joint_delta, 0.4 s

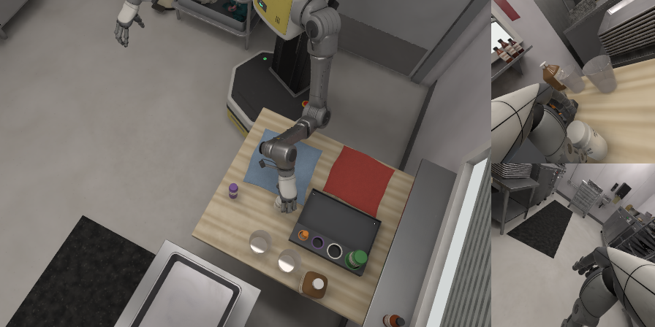R joints 28 68 -30 123 52 -67 37, 604 -340 211, 0 0 -100, 96 27 0, 104, tips 9 -10 133, 25 112 135, 6 113 135, -11 113 131. L joints 10 28 15 101 -8 -92 51, 519 623 102, 3 7 -100, -41 -91 -7, 64, tips 12 -11 134, 25 -91 135, 7 -92 136, -11 -91 131. Torso joints 567. Base. Camera 942 833 1578, -25 -27 -93, -80 60 4

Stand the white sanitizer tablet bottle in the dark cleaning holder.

Rt500500500i500500500m500500500r500500500 L487486494472488545514495t500497500i500501500m500502499r500502500 B500500500
